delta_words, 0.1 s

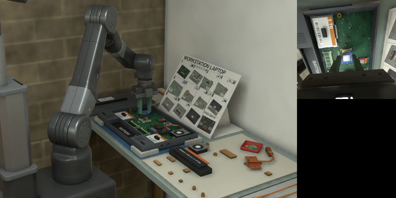R -12 761 1943, 0 100 0, 86 0 51, 37. Base. Camera 827, 0 34 94, 100 -1 0

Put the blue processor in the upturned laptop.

R down 11 near 1 close 4 B500500500
